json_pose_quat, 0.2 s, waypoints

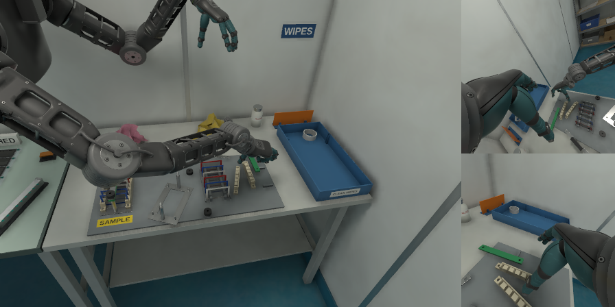R 689 -94 930, 4 35 -94, 100 1 4, 96, tips 15 -12 123, 23 106 124, 6 106 125, -10 40 66. L 567 96 1271, 1 -15 -99, -74 66 -10, 96, tips 15 12 123, 21 -106 124, 4 -106 125, -13 -107 122. Base. Camera 406 -808 1568, 20 75 -63, 98 -21 5
{"right": {"position": [0.689, -0.094, 0.930], "rotation": [0.110, -0.690, -0.702, -0.140], "gripper": 0.096, "thumb": [0.015, -0.012, 0.123], "index": [0.023, 0.106, 0.124], "middle": [0.006, 0.106, 0.125], "ring": [-0.010, 0.040, 0.066]}, "left": {"position": [0.567, 0.096, 1.271], "rotation": [0.027, 0.405, -0.911, 0.068], "gripper": 0.096, "thumb": [0.015, 0.012, 0.123], "index": [0.021, -0.106, 0.124], "middle": [0.004, -0.106, 0.125], "ring": [-0.013, -0.107, 0.122]}, "base": [0.000, 0.000, 0.000]}

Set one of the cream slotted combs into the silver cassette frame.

{"right": {"position": [0.688, -0.088, 0.931], "rotation": [0.116, -0.690, -0.702, -0.134]}}
